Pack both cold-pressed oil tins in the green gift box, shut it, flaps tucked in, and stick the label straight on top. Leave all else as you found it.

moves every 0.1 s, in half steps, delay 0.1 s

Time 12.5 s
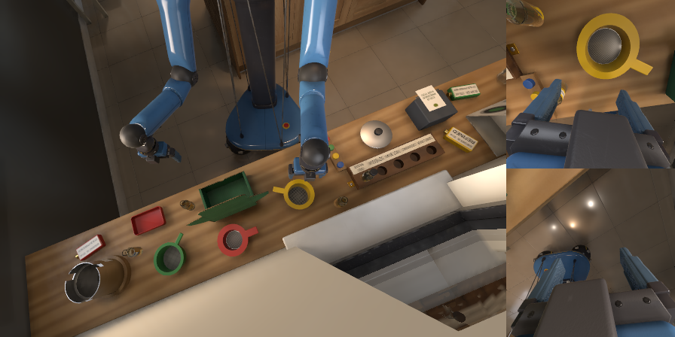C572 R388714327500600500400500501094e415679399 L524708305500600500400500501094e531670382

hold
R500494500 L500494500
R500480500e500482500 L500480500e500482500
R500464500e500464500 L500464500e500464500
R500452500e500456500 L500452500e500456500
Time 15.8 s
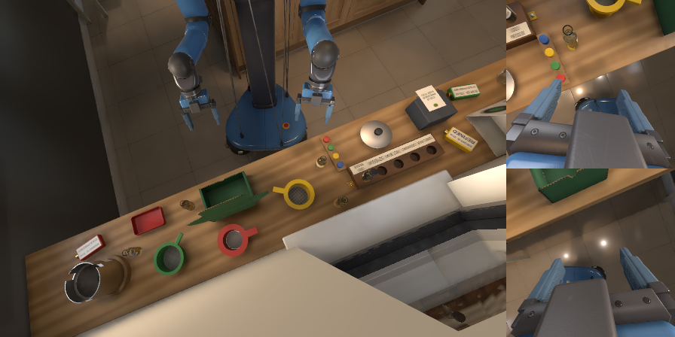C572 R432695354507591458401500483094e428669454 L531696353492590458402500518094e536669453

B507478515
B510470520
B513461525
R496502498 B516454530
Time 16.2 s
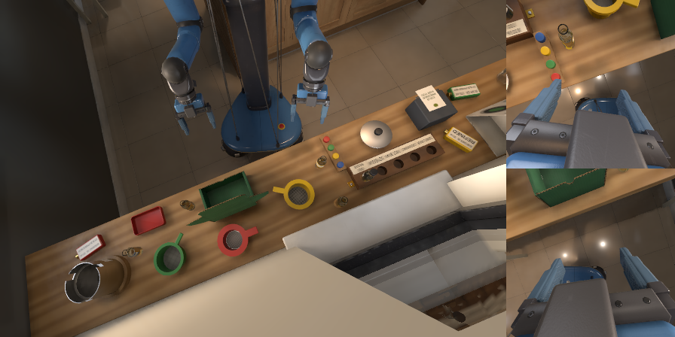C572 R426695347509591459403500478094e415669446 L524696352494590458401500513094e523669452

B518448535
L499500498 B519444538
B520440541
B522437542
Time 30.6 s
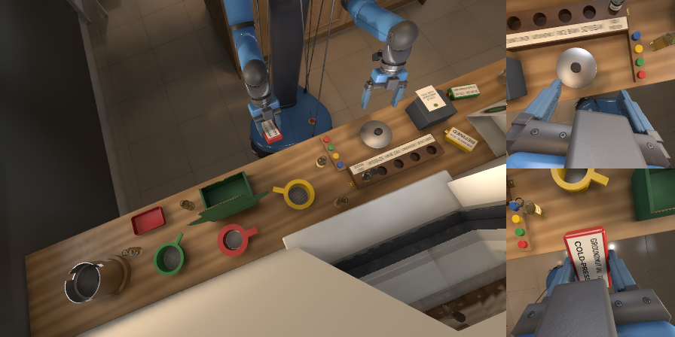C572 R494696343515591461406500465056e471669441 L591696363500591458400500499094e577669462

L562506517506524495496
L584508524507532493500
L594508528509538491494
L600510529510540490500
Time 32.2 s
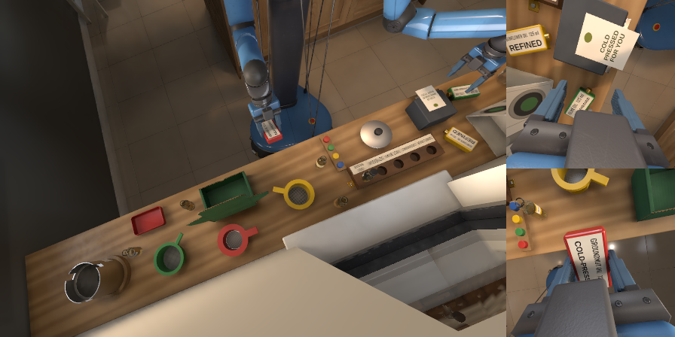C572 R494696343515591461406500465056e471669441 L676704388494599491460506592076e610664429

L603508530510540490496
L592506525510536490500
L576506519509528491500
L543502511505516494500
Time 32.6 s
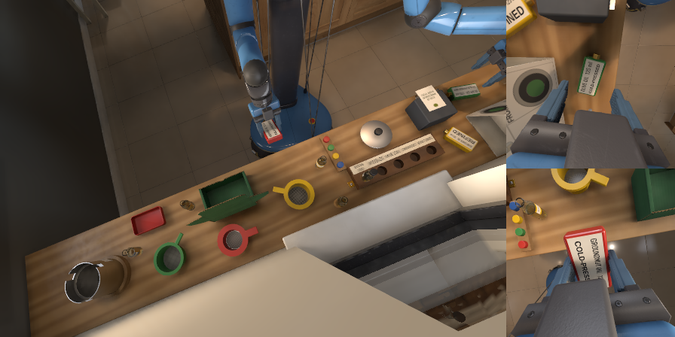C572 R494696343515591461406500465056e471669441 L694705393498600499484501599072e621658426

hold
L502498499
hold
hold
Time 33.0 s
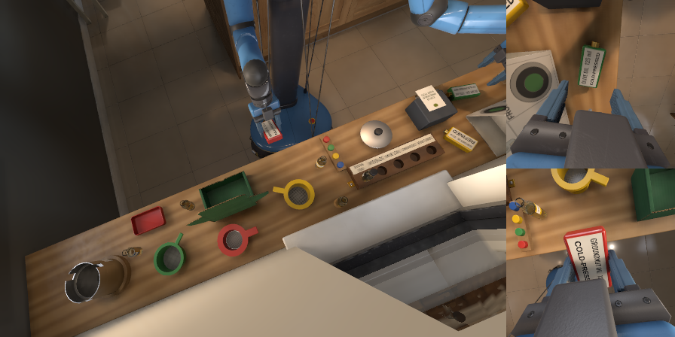C572 R494696343515591461406500465056e471669441 L697705394500600500488500599072e625656425

L496528498
L496558498499502498500
L496574498
L496576498
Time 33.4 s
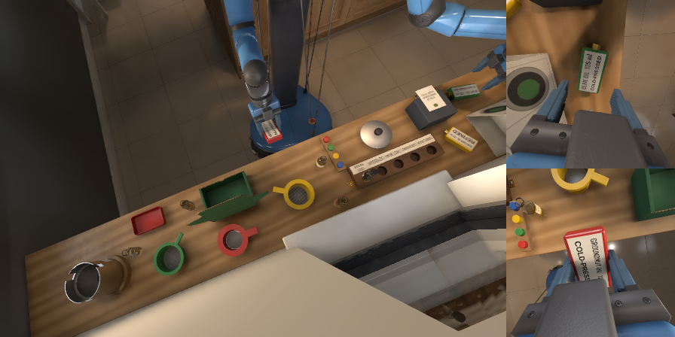C572 R494696343515591461406500465056e471669441 L697716393500600500489500599072e623657426

L497572500
L500564500
L500552500
L500538500
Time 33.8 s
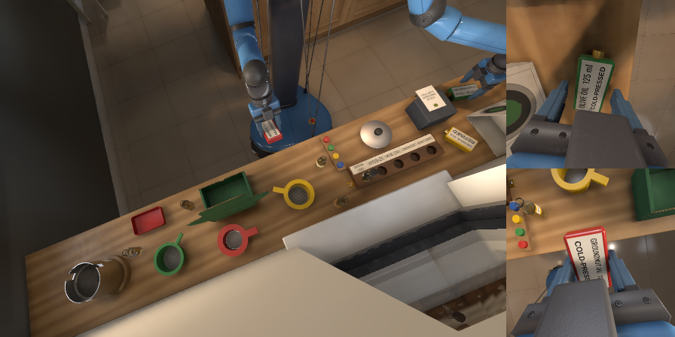C572 R494696343515591461406500465056e471669441 L696729393500600500489500599072e624657425

L500520500
hold
hold
L500500500500500500465
hold
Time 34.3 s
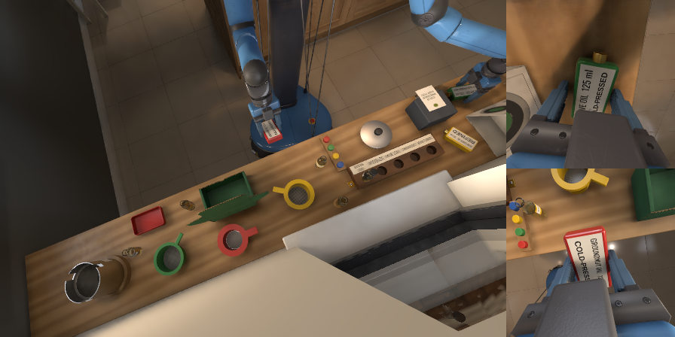C572 R494696343515591461406500465056e471669441 L696733393501600500489500599072e625656425

hold
hold
hold
hold
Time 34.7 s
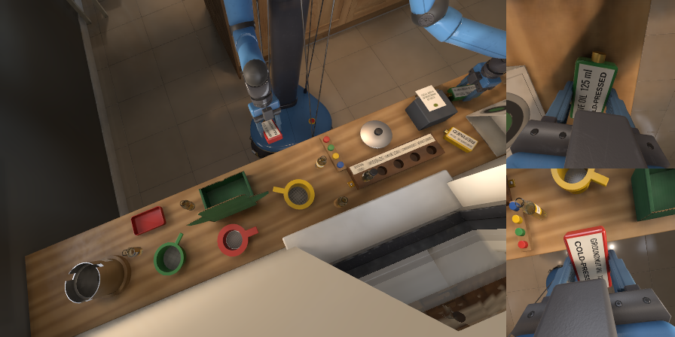C572 R494696343515591461406500465056e471669441 L696733393500600500489500599055e625656425

hold
hold
L500464503
L500430503
L501408502
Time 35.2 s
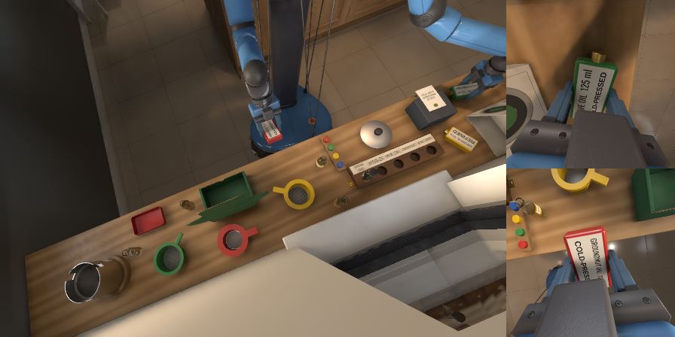C572 R494696343515591461406500465056e471669441 L697726393501600500489500599055e623657426

L497402502500500503500
L486402498498496504500
L470410492498490504500
L438436483495476506500
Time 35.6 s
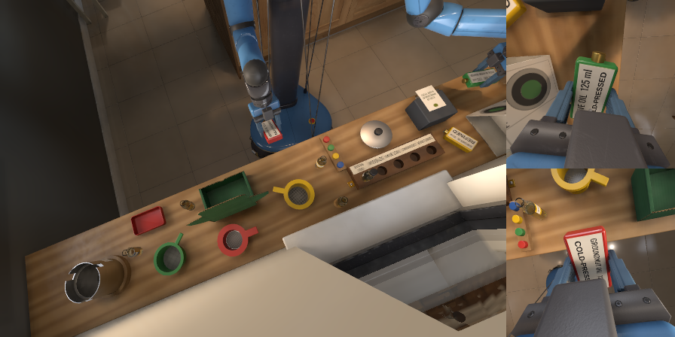C572 R494696343515591461406500465056e471669441 L693705393499600498486502599055e621658426

L410464474491464509500
L395484470489460508500
L392490469487458507500
L389492469486456508500
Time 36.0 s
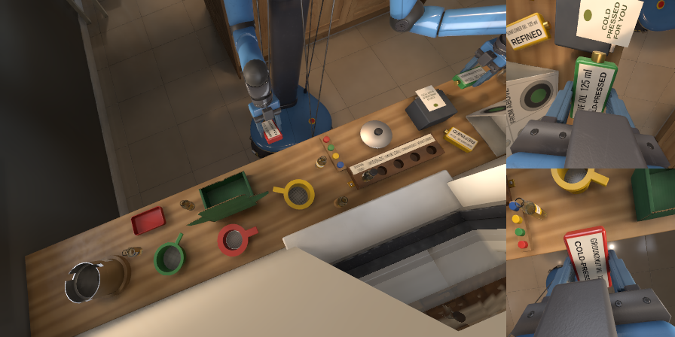C572 R494696343515591461406500465056e471669441 L675701387497600491461507592055e612663428

L391494468485456511500
L392494469488458514500
L390494471491458514500
L389492469491458514500
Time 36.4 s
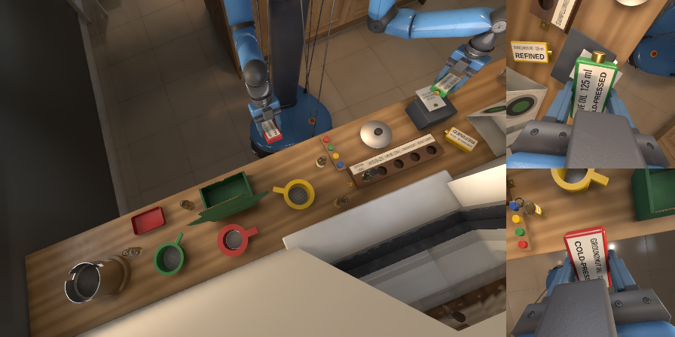C572 R494696343515591461406500465056e471669441 L649699380494598479430511571055e592669436

L389492469491458514500
L392492469491458514500
L392494469489458513500
L393494468488458511500
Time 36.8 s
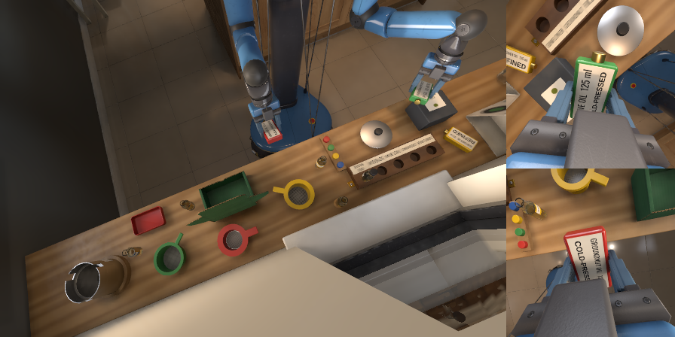C572 R494696343515591461406500465056e471669441 L625698373494595471411508544055e579670446

L395492470488458511500
L393492471488458511500
L395492470488458511500
L407492473490462510500
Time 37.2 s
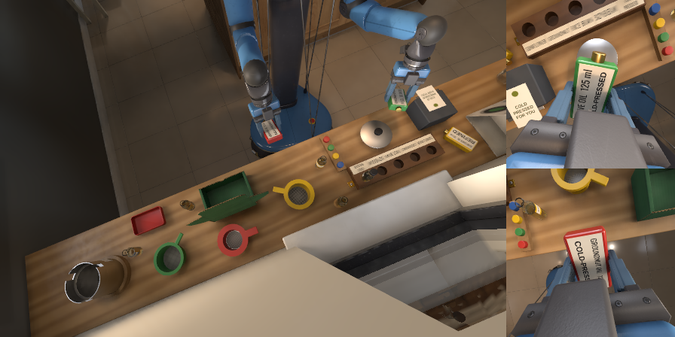C572 R494696343515591461406500465056e471669441 L605697367497593463402504517055e574669455

L423494479491470509500
L453496487494482505500
L484498494497494502500
hold
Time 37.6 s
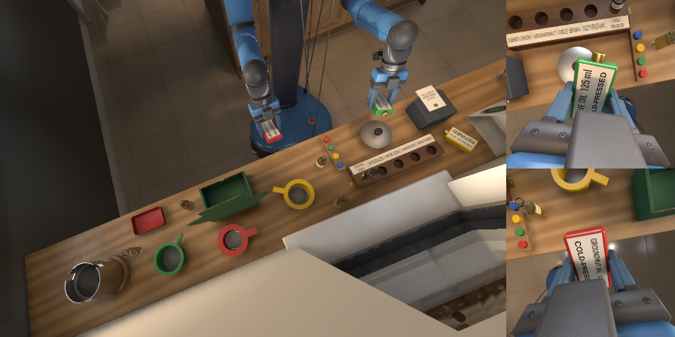C572 R494696343515591461406500465056e471669441 L592696363501591458400501499055e577669462

hold
hold
B500497501
B500491502
B501484503
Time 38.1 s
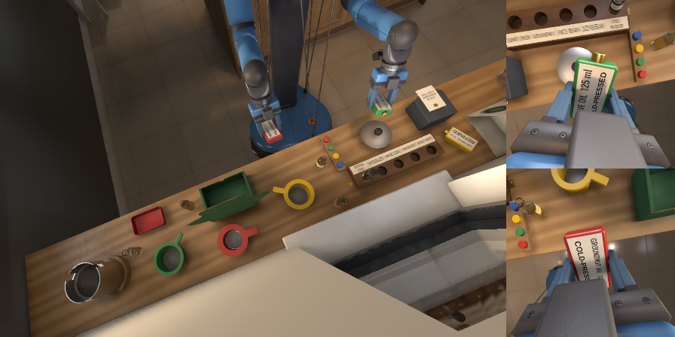C572 R494696343515591461406500465056e470669440 L592696363500591458400500498055e575669462

B501477505
B501471506
B501465507
B502461508
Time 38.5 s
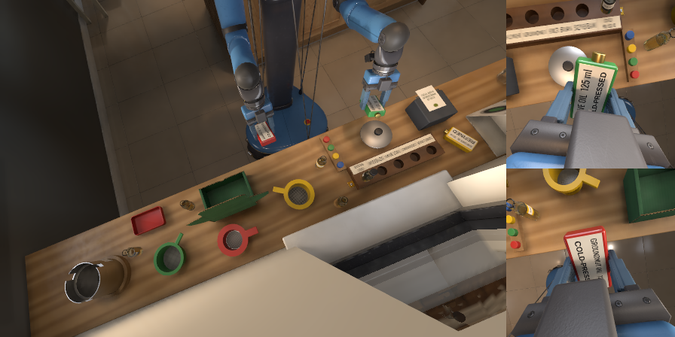C572 R484696340515591461407500463056e458669436 L582696362501591458400500497055e563669460

L498498501 B502456510
B502452511
B503448511
B503445512
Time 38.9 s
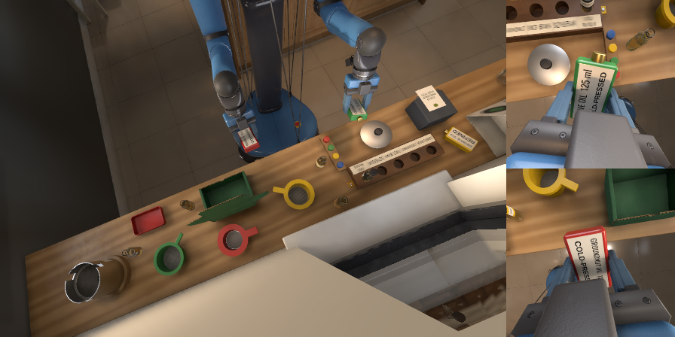C572 R471696335516591461408500461056e444669431 L568696360502591458400500494055e548668458

B503443512
B503441513
B503440513
B503440513
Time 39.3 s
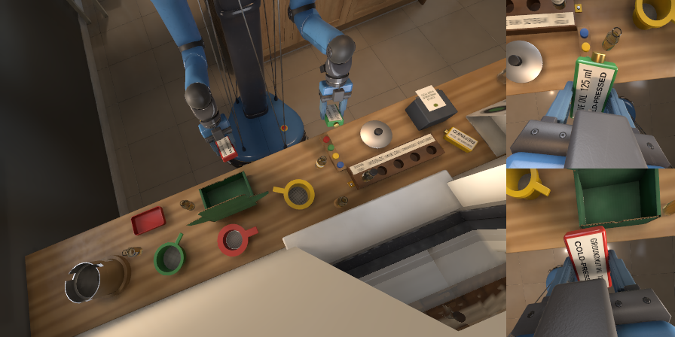C572 R448696326518591462410500457056e414669420 L544696354504591458401500490055e517668451

B503441513
B503442513
B502444512
B502447511
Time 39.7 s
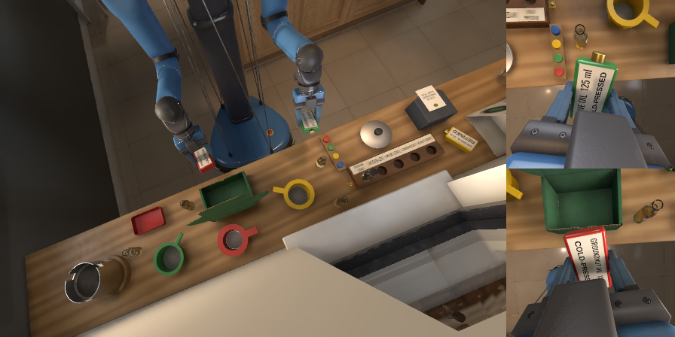C572 R428696317520591463412500453056e391669409 L523696349506591458401500486055e492668444

B502451510
B502455510
B502459509
B502464508
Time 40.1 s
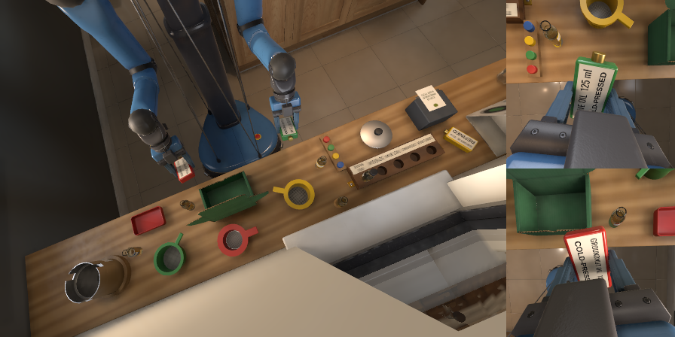C572 R413696309521591464413500451056e376669402 L507696344507591458401500483055e477668440

B501470506
B501476505
B501482504
B500489503
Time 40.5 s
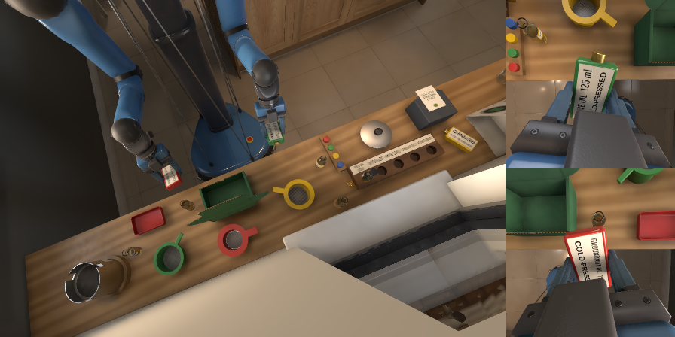C572 R403696304522591464414500449056e364669396 L496696341508591458402500481055e464668436

hold
hold
hold
hold
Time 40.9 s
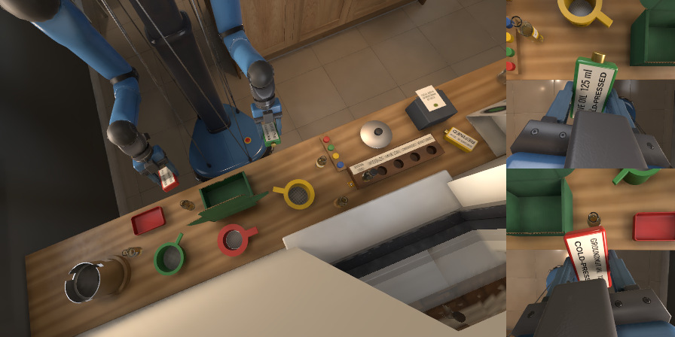C572 R401696303522591464414500449056e362669395 L494696340508591458402500481055e461668435

hold
hold
L476504483505518496500
L455510466511536495500
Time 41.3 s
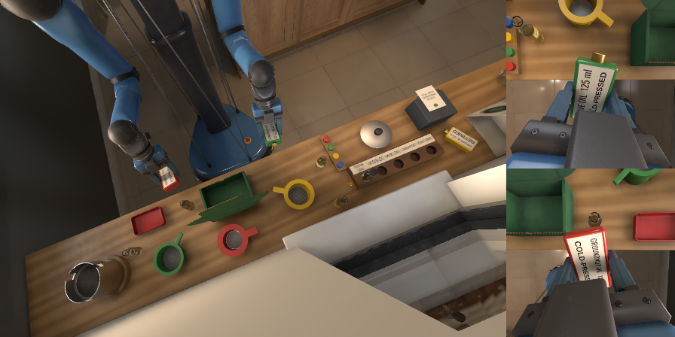C572 R401696303522591464414500449056e362669395 L493696340508591459402500482055e462669434

L444512454514548492500
L438514448516554491500
L434514446516556491500
L433512447517554493500
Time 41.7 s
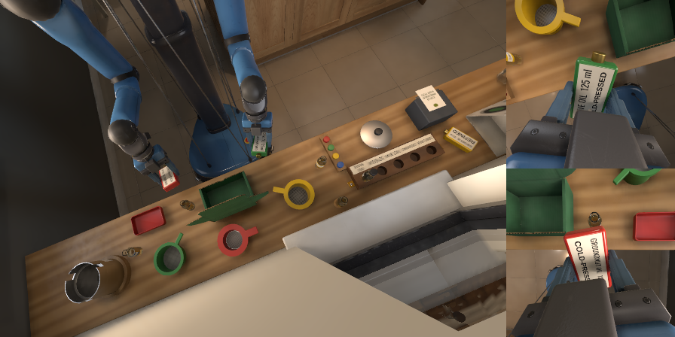C572 R401696303522591464414500449056e362669395 L481699329500595468402507520055e468670421

L433512447517554493500
L434512449516556491500
L437512450516556491500
L438512448516556491500
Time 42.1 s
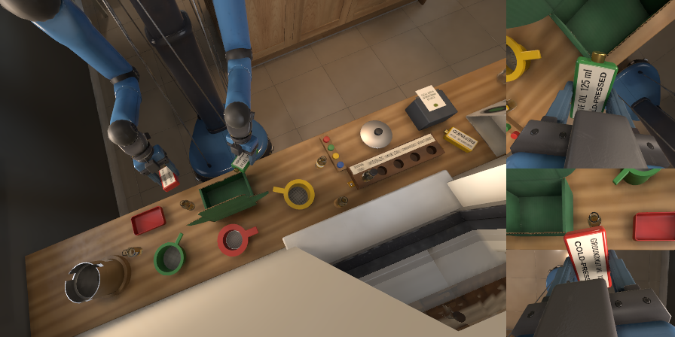C572 R401696303522591464414500449056e362669395 L466702318496598482420508560055e468669402

L438512448516554491500
L437512450516552491500
L444510454514550492500
L455508461511542495500
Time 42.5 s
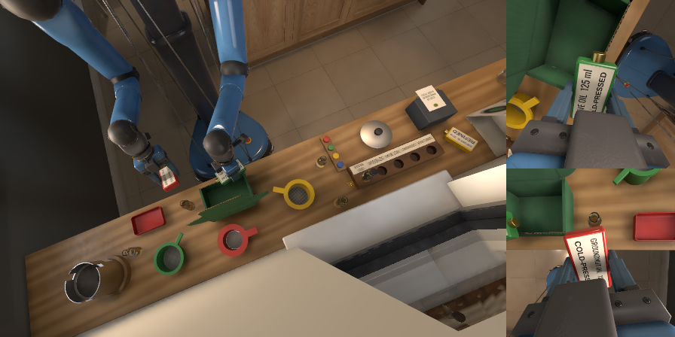C572 R401696303522591464414500449056e362669395 L452706306498600496451503587055e463664384

L472504478506524498500
hold
hold
hold
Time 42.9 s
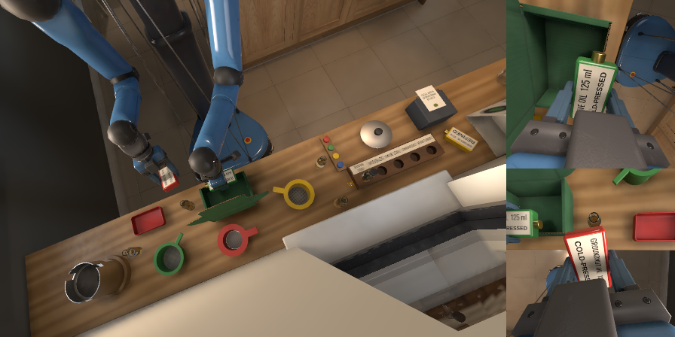C572 R401696303522591464414500449056e362669395 L447707302500600500465500594055e461662380

hold
hold
L505502472
L511508447500498497500
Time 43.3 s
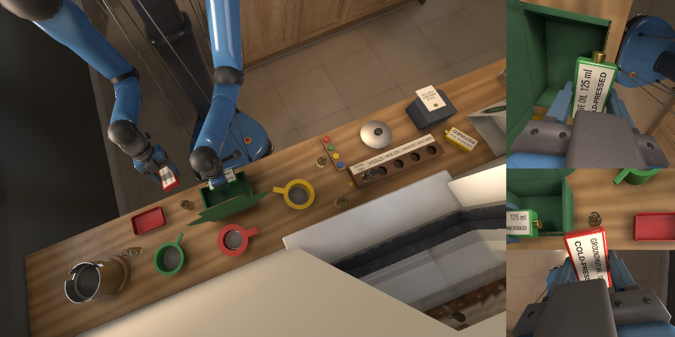C572 R401696303522591464414500449056e362669395 L448707302500600500465500594055e461661378

L512526445
L508546453
L503562473498500501500
L501568492
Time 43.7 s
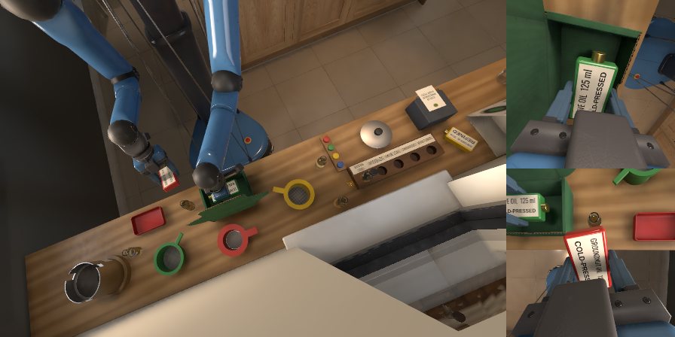C572 R401696303522591464414500449056e362669395 L450715290501600501464500593055e461656369

L501568502
L500560503
L501546502
L500534500500500500512
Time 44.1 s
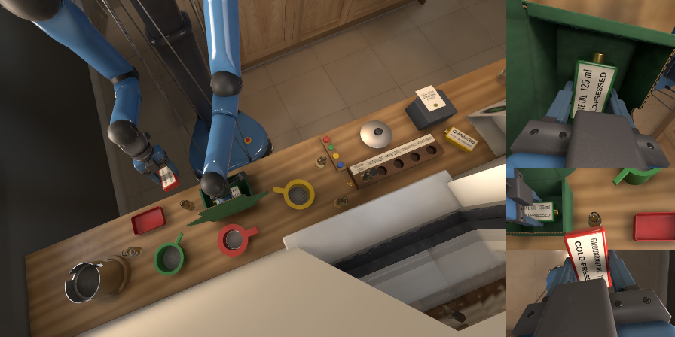C572 R401696303522591464414500449056e362669395 L450729290500600500464500593055e461655367

L500518500
hold
hold
hold
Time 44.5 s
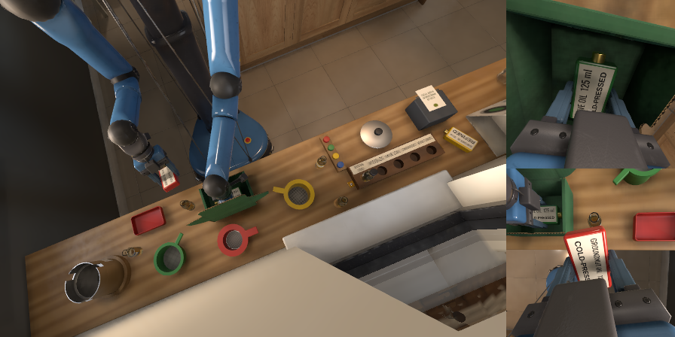C572 R401696303522591464414500449056e362669395 L450732290500600500464500593066e461654367

hold
hold
hold
R522504499502480506500 L500472503
R546510499504460512500 L500442503
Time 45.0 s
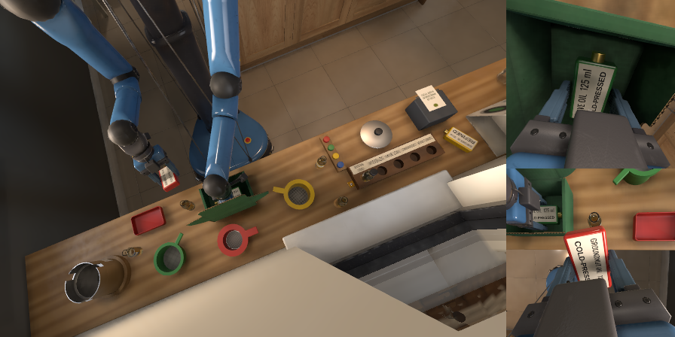C572 R403697303522591466417499444056e362669393 L450730290500600500464500593067e461655368

R555512497504452516500 L500422500
R556512496506448518500 L503416500500500500497
R559512497507446517500 L512416506498500504500
R558512498506448515500 L525420511497500510491
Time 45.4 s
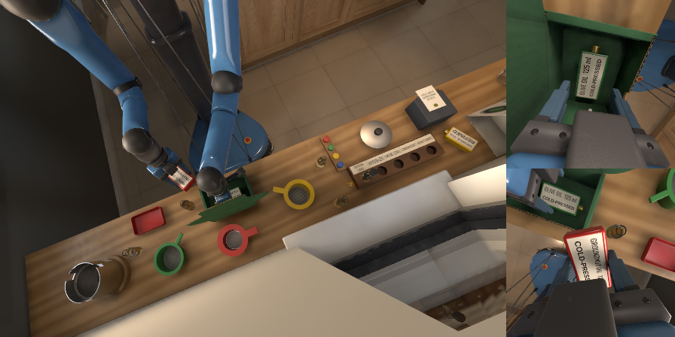C572 R416700302521595479446493416056e367670381 L451712291499600499464501593067e462657371

R555512497506448515500 L545432522494502519500
R555512497507446517500 L565444532491504526490
R558510498506446518500 L573452536491504529500
R558510498504448516500 L575454532491504529494
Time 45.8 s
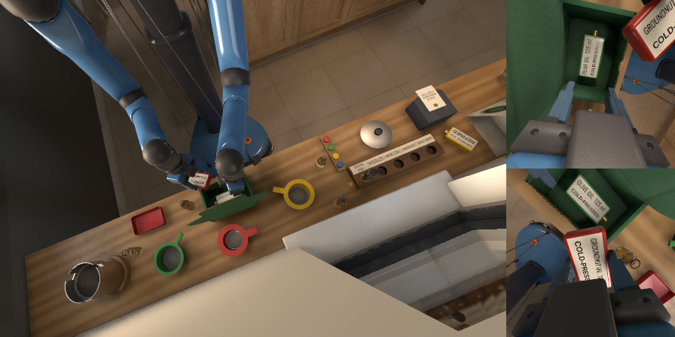C572 R426703302515598489480493402056e373670372 L461700296485599494466501594052e468660376

R556512496506448515500 L577452518491504529500
R553512494506448515500 L576454499491504526495
R550510494506450515500 L572458473492504520500
R544508496505456514500 L568466454494502516497
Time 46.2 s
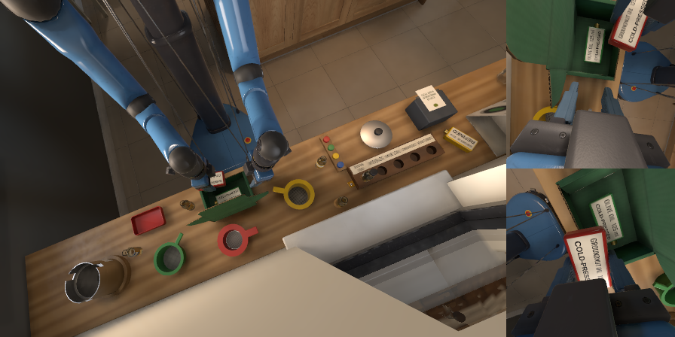C572 R438706301505600498520497402056e383667361 L478691298465593488468501595041e477661380

R528504497503474508500 L560472447497502512500
L549478452499500508500
L526486471498500504500
hold
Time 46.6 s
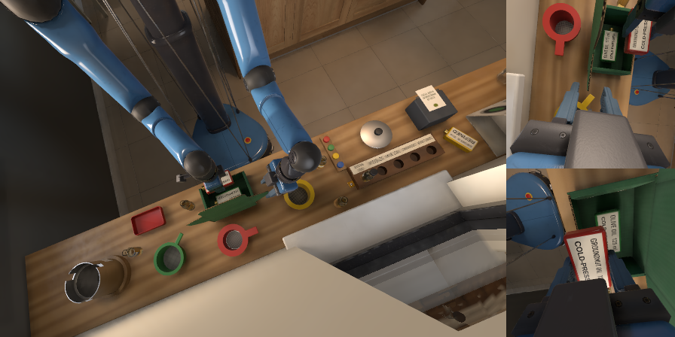C572 R444707300500600501536500407056e389665357 L490685287456589486470500595038e488652368

hold
hold
R514504475498500501500
R529512452
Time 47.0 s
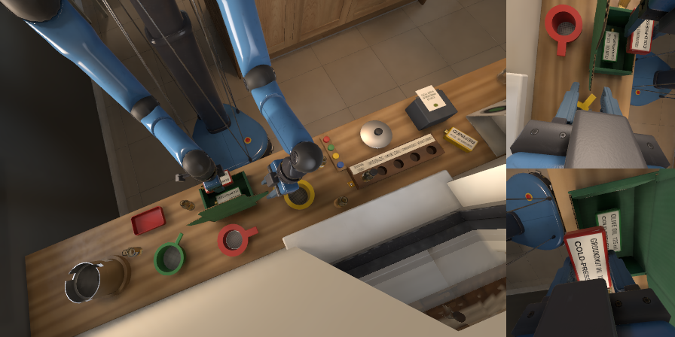C572 R444707298500600500536500407056e390664355 L490685287457589486470501595038e487653368

R531532451 L502500499
R520554463499498498500
R510564480
R502562496
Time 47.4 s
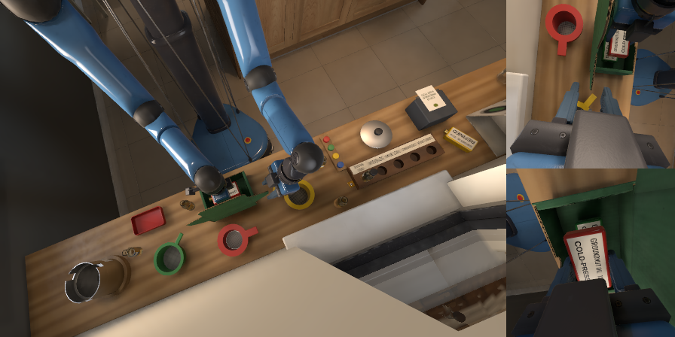C572 R449718290500600500536500407056e395661349 L490685287457589486470501595038e488653368

R500550503
R500538503500500500512
R500520500
hold
